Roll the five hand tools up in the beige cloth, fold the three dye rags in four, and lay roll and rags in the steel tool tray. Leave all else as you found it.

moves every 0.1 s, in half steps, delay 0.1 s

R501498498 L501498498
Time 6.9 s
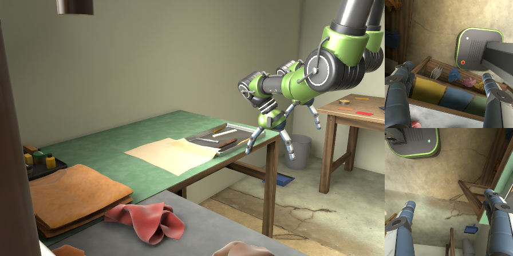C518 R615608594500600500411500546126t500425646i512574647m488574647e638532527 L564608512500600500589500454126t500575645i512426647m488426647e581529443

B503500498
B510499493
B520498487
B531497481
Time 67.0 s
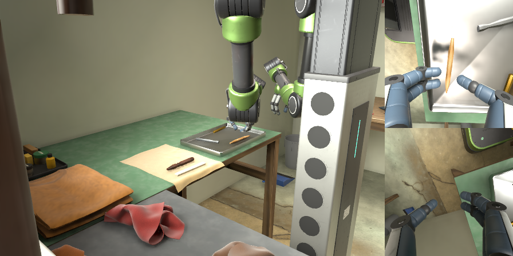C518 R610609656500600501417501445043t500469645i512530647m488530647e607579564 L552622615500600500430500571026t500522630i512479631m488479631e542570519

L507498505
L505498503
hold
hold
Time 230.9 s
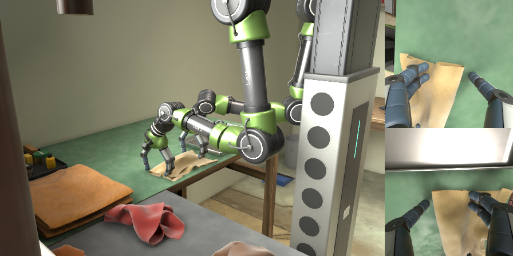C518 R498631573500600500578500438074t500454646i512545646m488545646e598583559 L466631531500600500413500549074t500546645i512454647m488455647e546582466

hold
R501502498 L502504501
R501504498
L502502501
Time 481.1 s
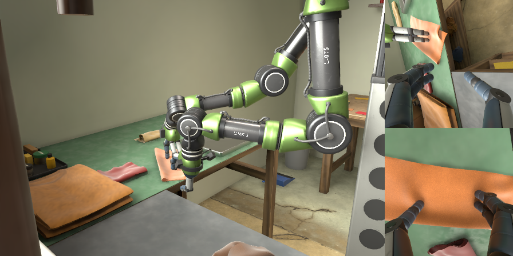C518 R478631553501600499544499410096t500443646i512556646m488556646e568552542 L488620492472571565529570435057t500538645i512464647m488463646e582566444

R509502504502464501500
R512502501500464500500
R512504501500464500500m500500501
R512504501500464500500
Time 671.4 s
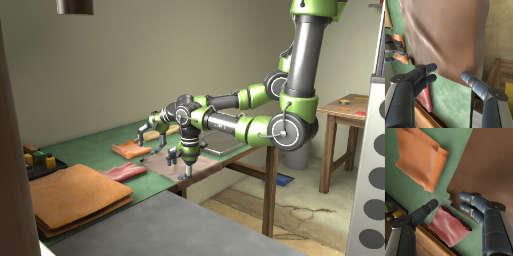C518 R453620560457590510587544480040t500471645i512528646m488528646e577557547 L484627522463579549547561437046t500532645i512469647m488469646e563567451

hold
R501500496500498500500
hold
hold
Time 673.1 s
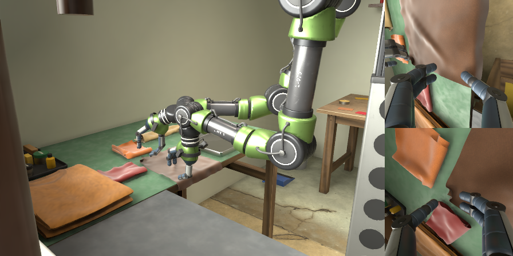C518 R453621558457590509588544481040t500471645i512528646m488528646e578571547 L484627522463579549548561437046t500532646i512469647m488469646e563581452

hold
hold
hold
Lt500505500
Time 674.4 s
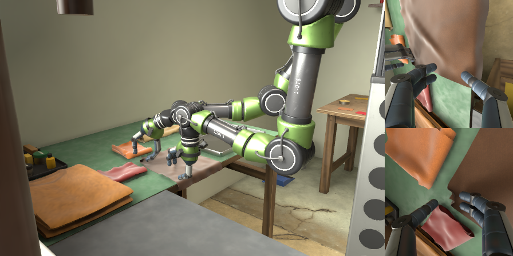C518 R448627558460591506590541487040t500471645i512528646m488528646e573571548 L484627522463579549548561437046t500532645i512469647m488469646e563584452

R467502506
R465500505
R465500505
R464500502
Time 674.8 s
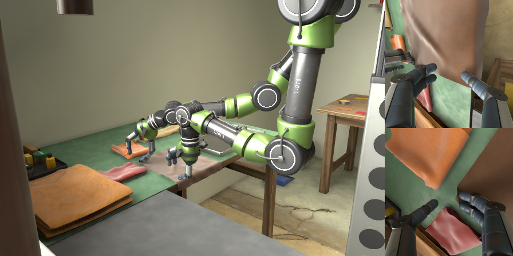C518 R442627559460591506590541487040t500471645i512528646m488528646e566566548 L484627522463579549548561437046t500532645i512469647m488469646e563584452

R466498503
R463498504
R465496505
R473488503
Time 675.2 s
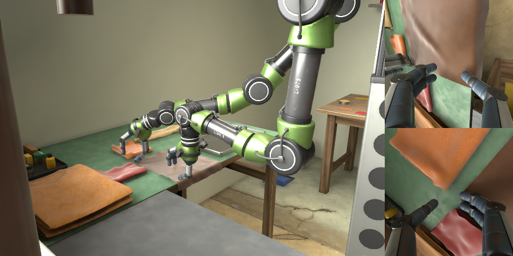C518 R435627560460591506590541487040t500471645i512528646m488528646e558560549 L484627522463579549548561437046t500532645i512469647m488469646e563584452

R482478502
R489472502
R492468502
R494472501
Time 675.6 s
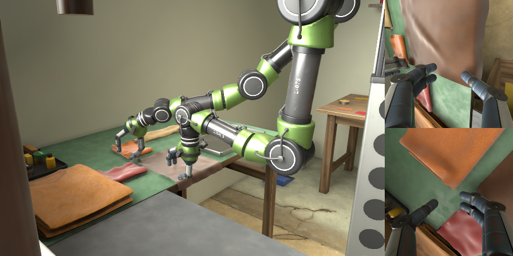C518 R432624560460591506590541487040t500471645i512528646m488528646e553556549 L484627522463579549548561437046t500532645i512469647m488469646e563584452

R497480501
R500488500
R502492501
hold
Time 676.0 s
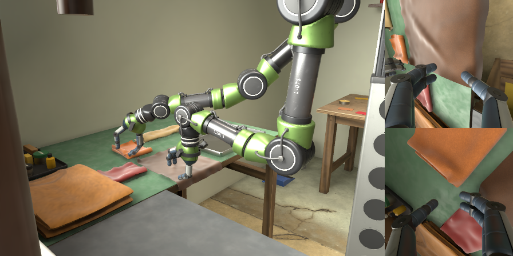C518 R431621560460591506590541487040t500471645i512528646m488528646e553556549 L484627522463579549548561437046t500532645i512469647m488469646e563584452

hold
hold
R514498500501502503500t500495500i500505500m500505500 L502500501t500510501i500496500m500496500
R528496502501504503500t500487500i500513500m500513500 L503498499t500518500i500489500m500489500
R554494503501506506500t500487500i500513500m500513500 L503496499502502501500t500520500
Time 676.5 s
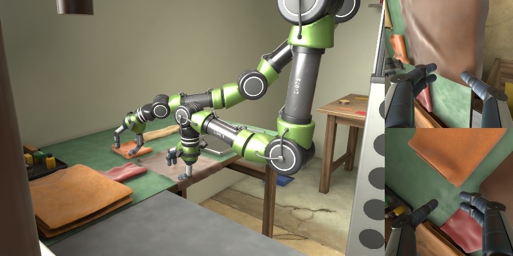C518 R431621560459591506590541487042t500470645i512529646m488529646e554556549 L484627522463579549548561437047t500532646i512468647m488469646e563584452

R575490503502510508500 L504494498t500520499
R594488504503512509500 L504494498503502502500t500518499
R603486505504514512500 L504494498t500517499
R608486506504516512500 L504492498503502502500
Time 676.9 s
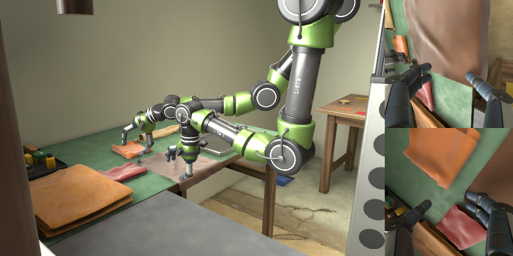C518 R442620561456590509588545483066t500458645i512541646m488541646e567568548 L484625522463578550547562437067t500543645i512459647m488459646e563584452

R609488507504516512500 L505492496503502502500
R609488504504516512500 L502490497t500501500
R609488500504514512500 L503488495503502502500t500491501
R608492492504514512500 L507490493505504503500t500488501
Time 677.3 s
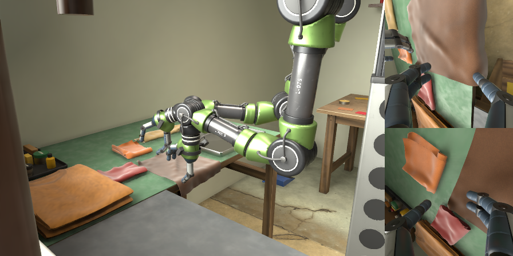C518 R459618562451586514583551476067t500457645i512542646m488541646e588578547 L485624521463577552545564438080t500555645i512458647m488459646e564584451

R608496484505514511500 L511492491505504503500
R607500479506514512500 L513494487507504505500
R606500473506514512500 L515496486505504503500
R606502473506514512500 L515496486505504503500
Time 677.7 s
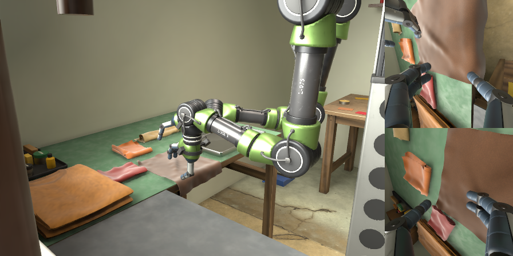C518 R477617560447582520577557471067t500457645i512542646m488541646e606583545 L486623520463575554543566438068t500544646i512458647m488459646e567584449

R606500473505514513500 L513496487505504503500
R605502475505514513500 L515496486505504503500
R605500475505514513500 L515496486507504505500
R605500475506514512500 L515496486507504505500
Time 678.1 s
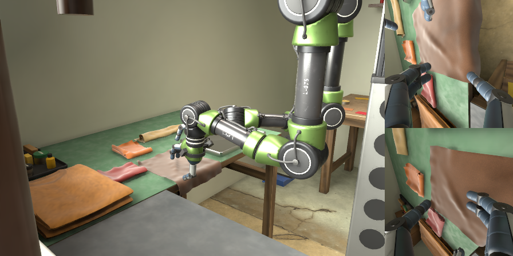C518 R494617556443577528570563467067t500457645i512542646m488541646e624584546 L488622518463573557541568439068t500544646i512458647m488459646e570584446

R605502475508514513500 L515498486507504505500
R603506474508514513500 L515498486507504505500
R599514473507516515500 L516504484507506505500
R586536474510516517500 L517518482512510508500
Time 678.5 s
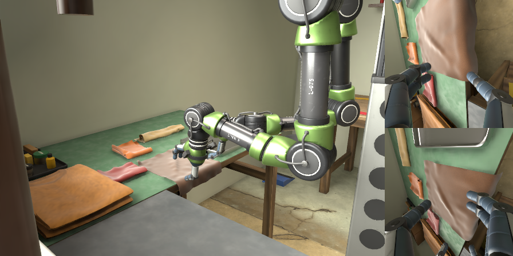C518 R511618551440572535563569465067t500457645i512542646m488541646e638582551 L490622516462570561537572441068t500544646i512458647m488459646e574583443

R569560477511518520500 L518536481515512510500
R545580485510514517500 L515558486515510510500
R523584491 L508570491510508507500
R508572498504504505500 L502564497
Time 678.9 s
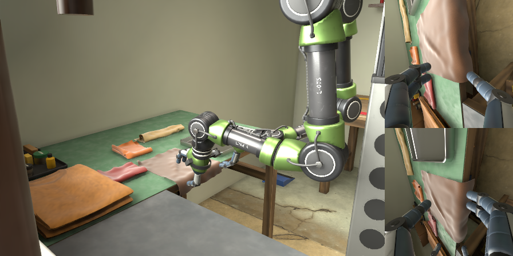C518 R523625548437563545552577463067t500457645i512542646m488541646e640581557 L493627513463564568531577444068t500544646i512458647m488458646e581582440

R502554501 L500550500
R502530501 L499528502
L500514500
R503504499
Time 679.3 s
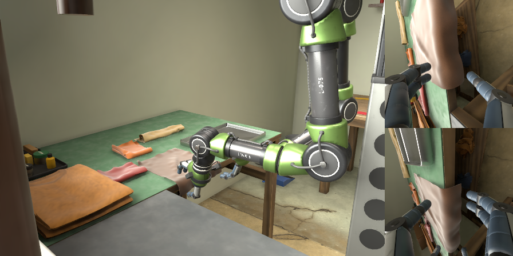C518 R524635548436561547549579464067t500457645i512542646m488541646e637582555 L493636513464561570528579446068t500544646i512458647m488458646e582582440

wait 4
R500500500
L500500500
hold
hold
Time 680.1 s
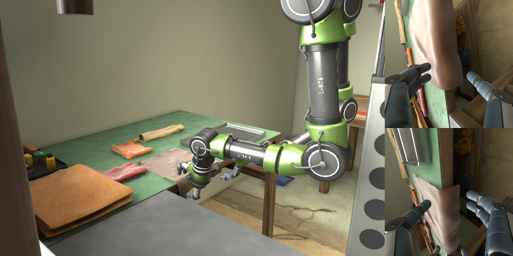C518 R524636548436561547549579464067t500457645i512542646m488541646e637582555 L493637513464562570528579445068t500544646i512458647m488458646e582582440

L502498501
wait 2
R498500499502500501500t500496500i500504500m500504500 L500502500502500501500t500504500i500495500m500495500
R497502501503500502500t500491500i500510500m500510500 L497506501504498501500t500509500i500491500m500490500
R493506503504500505500i500509500m500509500 L493512503508498503500t500508500
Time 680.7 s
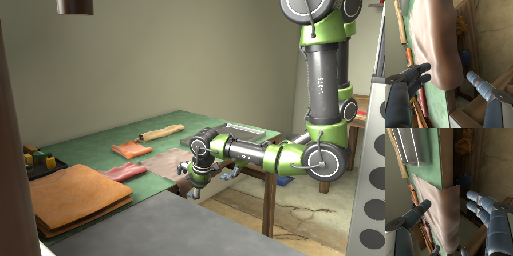C518 R524636548436561547549579464068t500456645i512542646m488542646e637582555 L493636513464561570528579446069t500544646i512457647m488458646e582582440

R491508506504500508500 L489516505509498504500
R486510510504500508500i500502500 L486518510508500506500m500498500
R483508515505500506500 L484516513507500505500
R482506519 L481510516i500499500
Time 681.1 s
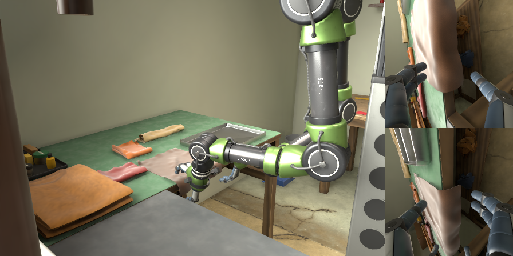C518 R522637549434558548547582466085t500449645i512551646m488551647e635582554 L491639514462558572527582449085t500552646i512450647m488449646e582582440

R481504521 L482506519
R481500521 L480502522
R479500520 L480500522
R481498521 L478498521
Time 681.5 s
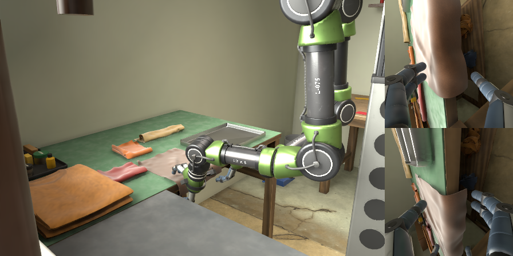C518 R519638552434556549546583467085t500448645i512551646m488551646e634582552 L488640517461556573526583451085t500552646i512449647m488449646e578583442

R482498519 L480496518
R487496515 L484496516
R490498510 L490498510
hold
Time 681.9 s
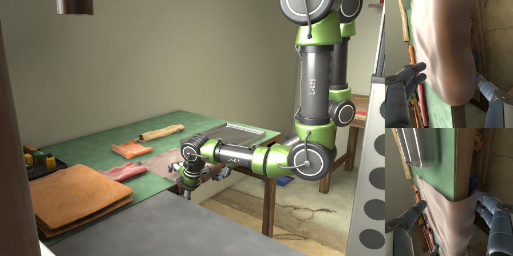C518 R516638555434556549546583467085t500448645i512551646m488551646e633583550 L484640521461556573526583451086t500552646i512449647m488449646e574583444

L499498502
R500498500
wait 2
R502498497 L504498498
R503496495499500502500 L505498496
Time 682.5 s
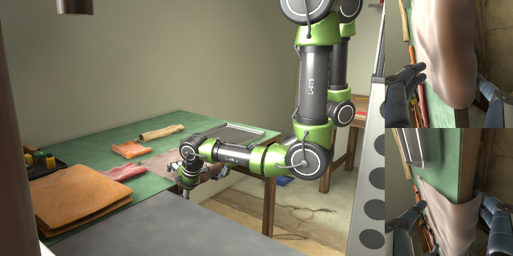C518 R515638556434556549546583467085t500448645i512551646m488551646e632583550 L483640522461556573526583451086t500552646i512449647m488449646e573583445

R507494493 L508496491502500501500
R510492492 L512494489
R512490489 L515492486
R514488490501498503500 L517490485
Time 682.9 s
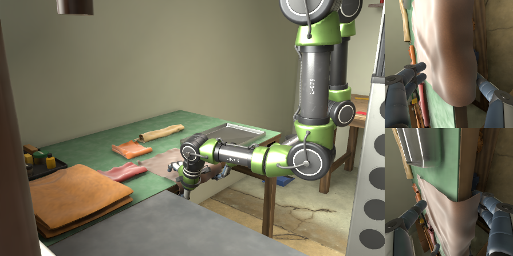C518 R516637555433556549545583467085t500448645i512551646m488551646e633583550 L484640521461556574526583451086t500552646i512449647m488449646e575583444

R514486490 L516488484
R512486489 L517488485
R511484488500500500500 L517486485
R511484488 L516484487
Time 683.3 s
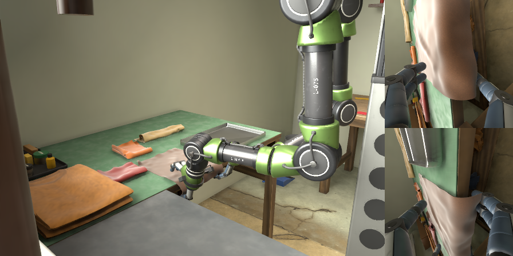C518 R518635554432555548545583467085t500448645i512551646m488551646e635582552 L487638518461555574526583451086t500552646i512449647m488449646e578583442

R511482491 L515484486
R511484491 L513482487
R510482492 L512480489
R507482493 L511478491
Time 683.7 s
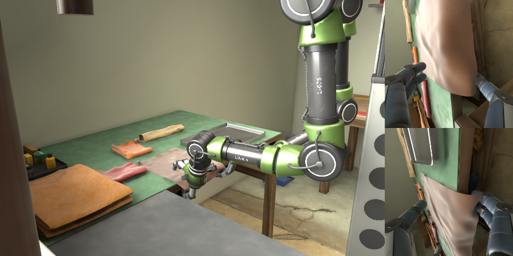C518 R519633552433556549545583467085t500448645i512551646m488551646e636582553 L489636516461555574526583451086t500552646i512449647m488449646e581582441

R506482495 L508480491
R505484496 L507480493
R504488498 L505484496
R504490498 L504488498
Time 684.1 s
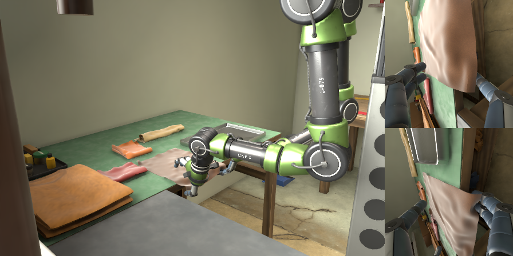C518 R520630551433556549545583467085t500448645i512551646m488551646e637582554 L490633515461555574526583451086t500552646i512449647m488449646e583582440

hold
hold
L501498498
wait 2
Rt500506500i500494500m500495500 Lt500495500i500505500m500505500
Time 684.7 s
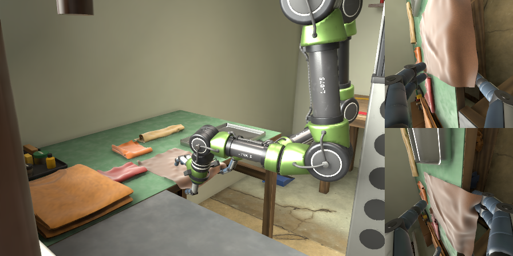C518 R520629551433556549545583467085t500448645i512551646m488551646e638582554 L491631514461555574526583451086t500552646i512449647m488449646e583582440

R503502499 L502500497
R504502498498500499500t500506500m500495500 L502500497497500501500i500505500m500505500
R504504498t500506500i500495500m500495500 L502502497t500495500i500505500m500505500
R504502498499500497500t500506500i500495500m500495500 L502502497t500495500i500505500m500505500
